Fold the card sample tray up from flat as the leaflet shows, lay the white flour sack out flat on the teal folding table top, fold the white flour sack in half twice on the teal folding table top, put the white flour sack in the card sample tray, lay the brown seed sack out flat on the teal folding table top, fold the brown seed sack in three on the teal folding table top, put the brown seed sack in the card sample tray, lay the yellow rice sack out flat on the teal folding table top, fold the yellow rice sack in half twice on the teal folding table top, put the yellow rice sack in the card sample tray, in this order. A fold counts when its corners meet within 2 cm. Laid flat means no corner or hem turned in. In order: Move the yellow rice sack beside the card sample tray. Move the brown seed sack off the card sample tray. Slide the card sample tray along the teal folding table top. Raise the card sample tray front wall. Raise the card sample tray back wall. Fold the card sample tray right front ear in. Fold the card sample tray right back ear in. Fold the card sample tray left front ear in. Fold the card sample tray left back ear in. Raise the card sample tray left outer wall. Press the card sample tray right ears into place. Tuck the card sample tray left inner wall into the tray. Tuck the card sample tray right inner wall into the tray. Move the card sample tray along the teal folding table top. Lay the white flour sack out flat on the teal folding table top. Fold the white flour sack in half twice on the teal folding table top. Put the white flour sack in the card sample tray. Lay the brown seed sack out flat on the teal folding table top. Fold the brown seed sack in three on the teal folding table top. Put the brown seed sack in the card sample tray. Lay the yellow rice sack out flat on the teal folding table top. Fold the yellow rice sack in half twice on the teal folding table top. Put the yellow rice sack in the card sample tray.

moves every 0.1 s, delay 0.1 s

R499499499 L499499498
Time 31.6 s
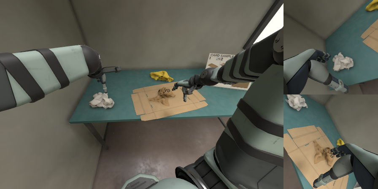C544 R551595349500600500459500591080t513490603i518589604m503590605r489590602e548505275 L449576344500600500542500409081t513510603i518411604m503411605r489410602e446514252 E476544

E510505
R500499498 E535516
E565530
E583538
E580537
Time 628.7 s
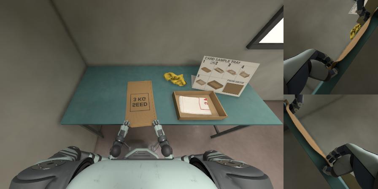C555 R523687310485566574474425561020t512523605i518556605m503555605r489556602e584637251 L471687309515566573475574438008t515468602i517449605m504447603r490450602e412636253 E500555

R499498500501500501500i500494500m500494500r500495500e501501494 L500500503e500502492
R499497499i500494500m500494500r500495500e501501491 L500499502501500500500e500501493
R499497498501500500500i500494500m500494500r500495500e501501493 L500499501502500500500t499499500e500501495
R499497498501500500500i500493499m500494499r501495500e500501494 L500498500i500503500e500502495
R500497498501500501500i500493499m500494499r501495500e500501494 L500497500e500501494
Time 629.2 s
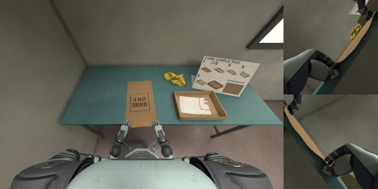C555 R523686309484565574475424561011t512523605i518548606m503547606r489548602e585637248 L471687308515565575476575439010t515471603i517451604m504447604r490452602e411636249 E500555

R500497498501500501500i500493499m500494500r500495500e500501494 L500497499502500499500e500501494
R500498497501500500500m500495500r500495500e500501494 L500497498t499496499r500501500e500501495
R500498498t500504499m500499499r500495500e501500494 L501497498i500501500m500501500e499500495
R500497498t502522492i499489495m501494496e501500494 L501497498e498500495
R500497498t505536483i498481490m501490494e501500495 L500497498i500501500e497500495
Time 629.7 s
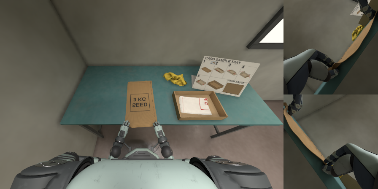C555 R523685308484564575475424560003t512525605i518540605m503540605r490540602e585637245 L471685307515563576476577441008t514470603i517453604m504447604r490453602e411637246 E500555

Rt506541475i496477486m501488493e501500496 Lt500498500e498500496
Rm501488493 Lt500497499i500502499m500501500r500501500
Rt507540474i496476484m501487492 Lt500496499i500502499m500502500
Ri496475484 Lt500496499i500503499
Lt500499500i500501500
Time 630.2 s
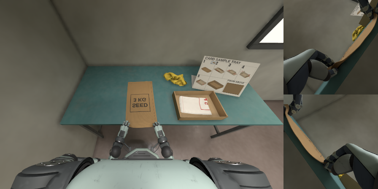C555 R523684308484564575475423560000t511532603i518539604m503538605r490538602e586637243 L471684307515563576476577441003t514467602i518454604m504449604r490454602e410637245 E500555

Rt508539474 Lr500501500
L500500500i500502500
L500501501t500498499
Lt499499500r500501500
L500500501
R500500500
Lm500501500
R500497502 L500497503t500498499
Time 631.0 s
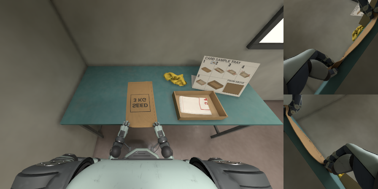C555 R523684308484564575475423559000t511533603i518538604m503539605r490538602e586637243 L471685307515563576476577441003t513468603i518455605m504449604r490456602e410637245 E500555

R500484514498498500500 L499484514497502501500i500502499e485490505
R500469527495496500500 L499469527495504500500e473481513
R500463534494495500500 L498460537495504500500t499490498e473475526
R499464538493495500500 L499462540493505500500
R498468540487498499500 L500467537488502501500t500495499i500501500
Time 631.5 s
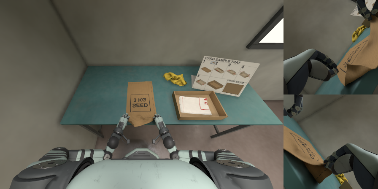C555 R522671320480569570472428564000t511534603i518537604m503539605r490538602e594631251 L471672319519569570473572436001t514467603i518457604m504450604r490456602e401630251 E500555

R498470540482500498500 L501470537482499502500t499503502i500499502m500501501r500503500
R497476538480501497500e510475533 L502476536480498503500t499500502i500501502m500503501
R497483539480502497500e506473536 L501482536480498503500i500503501r500502500
R498492532483502498500e503474533 L500491530483498502500t500496500m500505500e495471529
R500497516490501499500m502485491e501484518 L499497514491499501500t500496500m500505500e498482517
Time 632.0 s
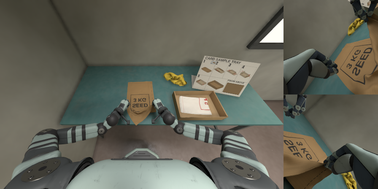C555 R521659341485589544472454584000t511534603i518538604m503540605r490538602e600617269 L471660338514589544473546415000t513467605i518457606m504453605r490458602e393614267 E500555

R501500501e501495505 L499500501497500500500t500495498i500502499m500502499
Re500499501 Lt500493498i499503499
Lt501494498i499502499
L501500499
hold
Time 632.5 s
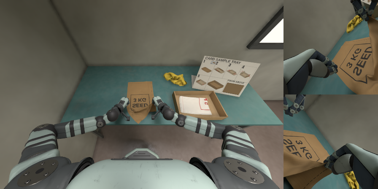C555 R521660343485591538472459587000t511534603i518538604m503539606r490538602e601613273 L470660340514591539473541413000t512465605i517459605m504456604r490458602e392610271 E500555

Li500502499
hold
Lt501495498
hold
hold
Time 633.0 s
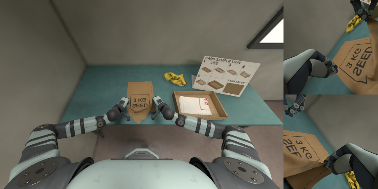C555 R521660343485591538472459587000t511534603i518538604m503539606r490538602e600613273 L471661340514591539473541413000t511466604i517459605m504456604r490458602e393610271 E500555

Li501501500
hold
R500501494502500500500 L498499496t501496499i500499500m500499501r500499500
R500507481508500501500e498515484 L491498487499502501500t501507501i501490502m500491502r499490501
R501512468513499501500e495524474 L485496479497503502500t500523501i501477502m500481502r499480501
R503514462516500501500 L483495475497503502500t501529500i502470501m500474500r500473500
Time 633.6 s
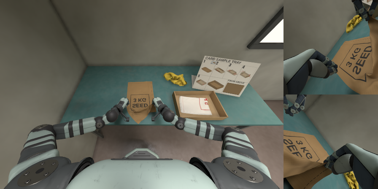C555 R521661339484589542472455585000t511534603i518538604m503539606r490538602e600616270 L469660337514592538472540413000t511466604i518457606m504453605r489456603e391608269 E500555

R504515463516501501500 L484497474498503502500t500523499i499474498m500480499
R504517467515501500500 L486500475498503502500
R502518472513501500500 L488503475499502502500r500494499
R502518476510502501500e488517479 L491507474502499501500t501501500i499498499
R502518479508502501500e488516478 L494509473504498501500m500499500
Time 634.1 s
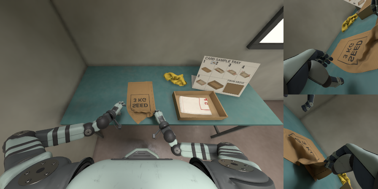C555 R523669323483574565472433569000t510534603i518538604m503539606r490538602e596628257 L461660324512593533466536413055t512495604i518426605m503427605r489428602e383602261 E500555

R502519481507502501500e487514481 L496510472504497501500
R501519481506502501500e486513484 L497511473505497501500
R501517482505501501500e487511485 L498512475505497501500
R501515484504501500500e489509483 L500512476506498500500
R501511486e492507483 L504510479507499499500
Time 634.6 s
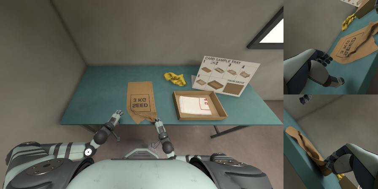C555 R523679312483565574475424561000t510534603i518538604m503539606r490538602e590635247 L459665310509591541469542415056t513495604i517426605m503426605r489426602e385611252 E500555

R500508487 L506508483507499499500
L504504490504499499500
hold
hold
R500500499
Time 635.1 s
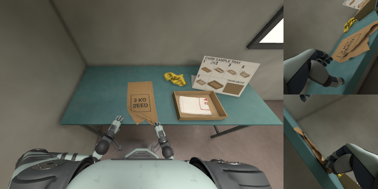C555 R524683308484564575475424560000t510534603i518538604m503539606r490538602e587637242 L460669304510586549471550418056t513495604i517426605m503426605r489426602e388618248 E500555

hold
hold
R501500498
L501499499
hold
hold
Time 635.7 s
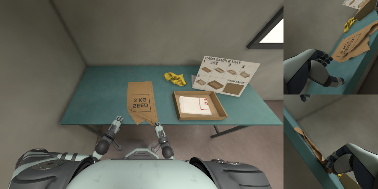C555 R524683307484564575475424560000t510534603i518538604m503539606r490538602e587637242 L461668304510586549471550418056t513495604i517426605m503426605r489426602e388618248 E500555

L514507496503496500500t500499500i500502500m500501500r500501500e519523491
L528515493506492500500t500498500r500503500e540544480
L533518492507489500500t500491500i500506501m500503500e550547475
L532518492507489500500t500498500i500502500m500501500r500501500e553539486
L532518493507489499500t500495500i500503500m500502500e555532488
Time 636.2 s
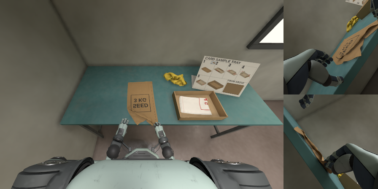C555 R524683307484564575475424560000t510534603i518538604m503539606r490538602e587637242 L471675302504582557481557420049t513490604i517430605m503428605r489429602e402632241 E500555

L532517495507490499500t500503500i500499500e554525481
L527514500505492500500t500502500e545517481
R500499499 L520510507503495500500e534510487
L514508514e522505494
L509507519e515503499
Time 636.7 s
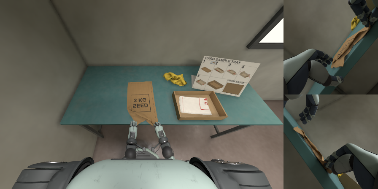C555 R523683307484564575475424560000t510534603i518538604m503539606r490538602e587637242 L485682303496576565492564424049t513491604i517430605m503429605r489429602e428644234 E500555

L507507519500500500500e512503500
L506508516e511502503
L504511509
L501512503
L499508500
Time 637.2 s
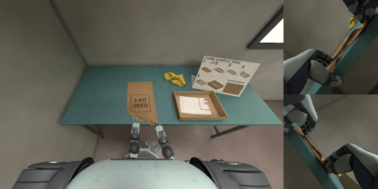C555 R524683307484564575475424560000t510534603i518538604m503539606r490538602e587637241 L489688311496576565492564424050t513491604i517430605m503429605r489428602e435645234 E500555

hold
L500500499
hold
Lt500498500i500501500m500502500r500502500
L499499498501500500500t500495500i500505500m500505500r500505500
L498499497503500500500t500491500i500509500m500509500r500509500
L498499496503499500500t500489500i500511500m500511500r500510500
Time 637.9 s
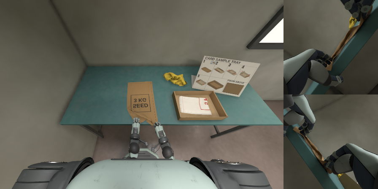C555 R524683307484564575475424560000t510534603i518538604m503539606r490538602e587637242 L489689311496576565492565424047t513490604i517430605m504431605r489430602e436646235 E500555

L498499496503499501500t500496500i500512500m500511500r500511500
L498500497503500501500t500493499i500505499m500503499r500505500
L498500497503500500500t500492499i500505499m500504499r500504500
L497500497503499500500t500492499i500504499r500503500
L497499497503499501500m500503499
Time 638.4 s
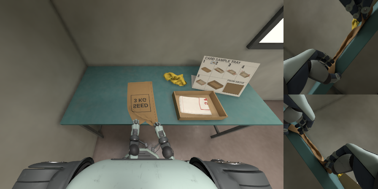C555 R524683307484564575475424560000t510534603i518538604m503539606r490538602e587637242 L488688310495571570493569428030t513481604i517439605m503439605r489443602e436646234 E500555

L498499497503499501500t500494499i500504499m500503499e503500494
L498499497503499500500i500504499m500503499r500502500e504500492
L498499497503499500500t500496499e503500492
L498499497503500500500t500497499i500503500m500502500e503500493
L499499498502500500500r500501500
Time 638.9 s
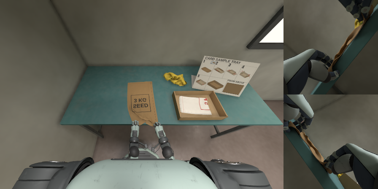C555 R524683307484564575475424560000t510534603i518538604m503539606r490538602e587637242 L487688309493567574493573432019t513475603i517443605m503443604r489446602e438646231 E500555

Lt500498500i500503500
Lt500497499i500504499m500502500r500502500
Lt500495499i500504499m500502500
Lt500498500i500502500
Li500502500r500501500
L499500500m500501500
L498501500t500498500i500503500m500502500r500502500
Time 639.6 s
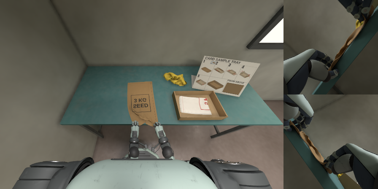C555 R524683307484564575475424560000t510534603i518538604m503539606r490538602e587637242 L487687308493566575493574434013t513471603i517446605m504446605r489449602e439646230 E500555

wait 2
Lt500499500r500502500
Lt499500500
Lt500497499i500504499m500503500
L498499499500500500500
L497498499501500500500e500500494
L497498498t500497499m500502499e501500491
L498498497501500500500i500503499e501500493
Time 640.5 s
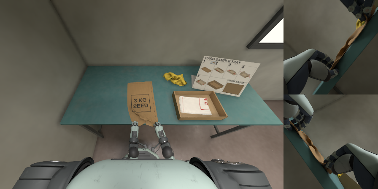C555 R524683307484564575475424560000t510534603i518538604m503539606r490538602e587637242 L486687308494565575493575434009t514470603i517448605m503448605r489452602e438646228 E500555

L498497498502500500500r500501500
L499497498t500498500m500501500
L499497497t500497500i500502500
L498497497501500499500t500496499m500501500
L498498497t500495498i500503499m500502499r500501500
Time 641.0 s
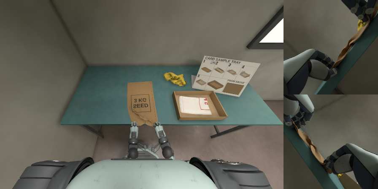C555 R524683307484564575475424560000t510534603i518538604m503539606r490538602e587637242 L485685307494564577493576436003t514466602i517452604m504450604r489453602e438645226 E500555

L499498497t500495498i500504499m500503499r500502500
L499498498t500495499
L499498498t500494498i500504499
L499497497t501492497i500505498m500502499
Lt501491497i499507498m500503500r500501500
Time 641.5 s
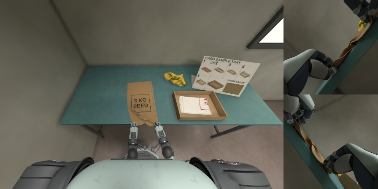C555 R524683307484564575475424560000t510534603i518538604m503539606r490538602e587637242 L485684306494564577494577436000t514464602i518453604m503452604r489454602e437645226 E500555

Lt501490496m500503499
Lt501489495i499508497m500503499
Lt501488495i500510496m500504499r500502500
Lt502487494
Lt502486494i500511496
Lt502485493i499512495m501505498
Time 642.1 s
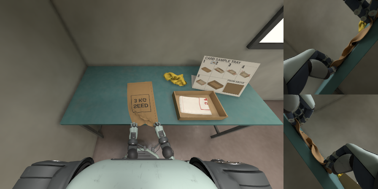C555 R524683307484564575475424560000t510534603i518538604m503539606r490538602e587637242 L485684306494564577494577436000t513462602i518453605m503454604r489456602e437645226 E500555

Lt502484492i498513495
Lt502483491m500506497r500501500
Li499514494
Lt503481490i500515493m500506497
Lt503480489m501507497
Li500516493
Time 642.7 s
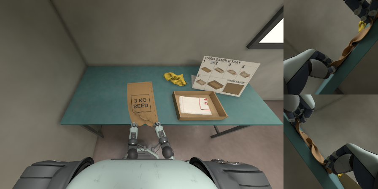C555 R524683307484564575475424560000t510534603i518538604m503539606r490538602e587637242 L485684306494564577494577436000t513461602i517453605m503455604r489458602e437645226 E500555

Lt504479488
Lt505478487i502517492m501507497r500501500
Lt505477486i502518491m501508496
R500499499 L498499499500501500500t505476485
R500495499 L495494499500508500500t505475485i500519491
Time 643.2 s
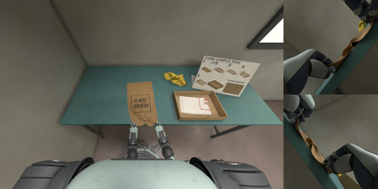C555 R524683307484564575475424560000t510534603i518538604m503539606r490538602e587637242 L485684306494564577494577436000t513460602i517454605m503456604r489459602e437645226 E500555

R500490498e504498495 L492489499500515500500t504474484m501508496
R499487499 L489486499500518500500t504474483i498519490m501509496
R499486502 L487484502500517500500t504473482i498521489m501509495r500501500
R499480514498498501500 L483480513498513500500t505472481m500510495
R499475526496496500500 L479475524496508500500t505471480
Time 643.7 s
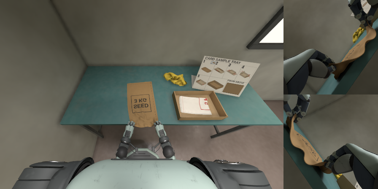C555 R524677308484564575475424560000t510534603i518538604m503539606r490538602e590635241 L480677307514564575477576439000t513460602i518454605m505456604r489459602e416640231 E500555

R499473533495495500500 L478473531494506500500t505471479i498522488e463477520
R498473536493495500500 L480473534493505500500t506470478m501510494
R497473539487498499500e514481528 L485473537487502500500t506469477i498523487
R497475540481501498500e510480531 L491475538481499502500i498524487m501510494
R497481539479502497500e507478535 L496480538480497503500t506469477
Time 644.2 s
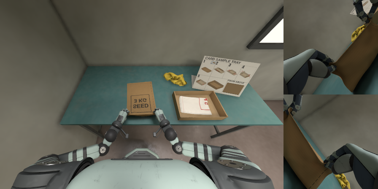C555 R522663328481577561471436571000t510535603i518538604m503539606r490538602e598626255 L470664324519577561472564428000t514459601i518454605m505457604r489460602e397628243 E500555

R497488538479502497500e506473541 L499487536480497503500
R498494534481502497500e504469542 L500494532481498502500e495477541
R500500529482502498500e499472537 L499500527482498501500i498525486e498475540
R500505526482501499500e492478533 L499504524483498501500e504479538
R500507526482501499500e484482535 L499507524482498501500e512482539
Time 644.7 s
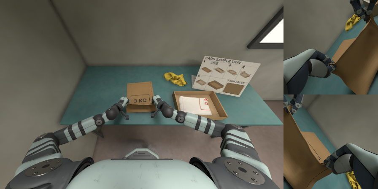C555 R521660346487594531473467590000t510535603i518538604m503540606r490538602e600613274 L469661341513594531474533409000t513458601i518454605m504457604r489460602e393617263 E500555

R500511531478502499500e471484540 L499511528478498501500m500511494e522481546
R500516536474503498500e458487542 L499515533474498501500e533480551
R499518534475503499500e453491537 L498517532475497501500r500501500e538486544
R499519528481503499500 L498518526480497501500
R499519522486504499500 L499519520486497500500
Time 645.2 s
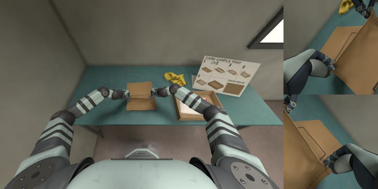C555 R520668362488599490478507597000t511536603i518538604m503540606r490538602e583605293 L468669356512599491479493402000t514457601i518453605m505457605r489460602e406607286 E500555

R500519518490504499500 L499519516490496500500
R500518515492504500500 L499519513492496500500
R500517515494504500500 L499517512494496501500
R500515513495503499500 L500515511495497501500
R501508506497502499500 L500508506497498500500
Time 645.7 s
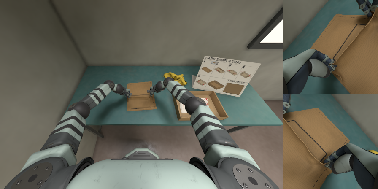C555 R519678371486596474484524596000t510536603i518538604m503540606r490538602e562602302 L467679364514596474486476404000t514457601i518453605m505457605r489461602e422605296 E500555

hold
hold
hold
L500499499
hold
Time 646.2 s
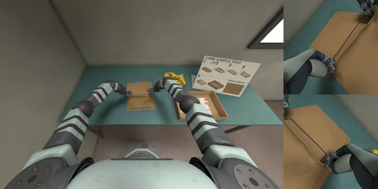C555 R520679372487595473486525596000t510536603i518538604m503540606r490538602e554600304 L467680365514595473487475404000t514457601i518453605m505457605r489461602e426605298 E500555

hold
hold
hold
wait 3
R500499498
R500499497e493492504 L500499498
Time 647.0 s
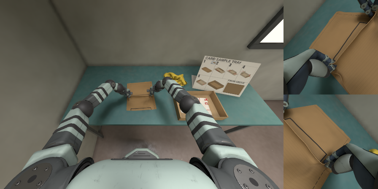C555 R520679372487595473486526596000t510536603i518538604m503540606r490538602e554600304 L467680366514595473487475404000t514457601i518453605m505457605r489461602e427605298 E500555

Re494489505
R501499497
R501500496499500500500e495493503
Re495490504
R501499497e497491503
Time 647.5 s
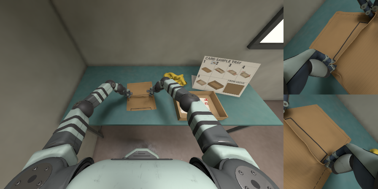C555 R520680372487595472486526596000t510536603i518538604m503540606r490538602e554596305 L467680365514595473487475404000t514457601i518453605m505457605r489461602e427605298 E500555

Re497492502
Re496492502
R501499497e495492502
Re495492502
R501500497e494492502
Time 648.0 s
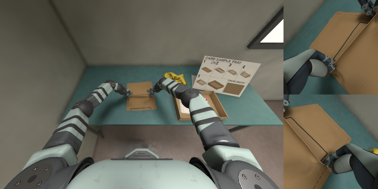C555 R520679372487595473486526596000t510536603i518538604m503540606r490538602e554591307 L467680365514595473487475404000t514457601i518453605m505457605r489461602e427605298 E500555

Re493493502
R501499497e492492503
R501499497499501500500e491494502
R501499498e491496500
R502500498e490497501
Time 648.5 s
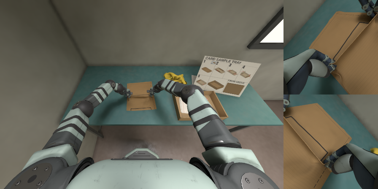C555 R519679372487595472486526596000t511536603i518538604m503540606r490538602e552585308 L467680365514595473487475404000t514457601i518453605m505457605r489461602e427605298 E500555

Re490496500
R502499498e489496500
Re489498500
R502499499499500500500 L500499499498498500500
R502500499494501499500e490512497 L499499499494494501500
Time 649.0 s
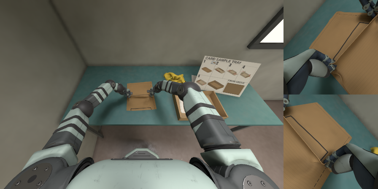C555 R519679372486595472486526596000t511536602i518538604m503540606r490538602e547581309 L467680365514595473487475404000t514457601i518453605m505457605r489461602e427605298 E500555

R502500500491501498500 L500499500491490501500
R501500500490501498500 L499500500490489501500
R501500499491501499500 L499499499491491501500
L500498497495495501500
L500498496499498500500
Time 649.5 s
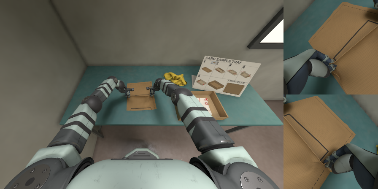C555 R520679373488590459489540591000t511536602i518539604m503540606r490538602e542591306 L467680366519590461502460408000t515457601i518453606m505458605r489461602e440599302 E500555

hold
hold
hold
hold
hold
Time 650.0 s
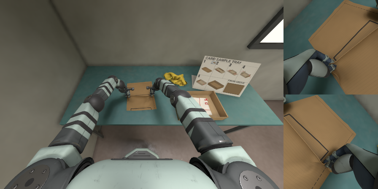C555 R520679373488590458489540591000t511536602i518539604m503540606r490538602e542592306 L467680366519590461504459409000t515457601i518453606m505458605r489461602e442599303 E500555

hold
hold
R501497498504500500500t508533478i496478486m502487491r500501500 L499498499505502500500t504473480i498524487m499509494r500498500
R501497500509501501500t505518491i499494497m501500497r499511502 L500497501509503500500t501490493i499510494m499498498r500491501
R501496502511501501500t502489501i501519502m500516499r499521502 L499497501510504499500t499517503i500490500m498486500r499479501
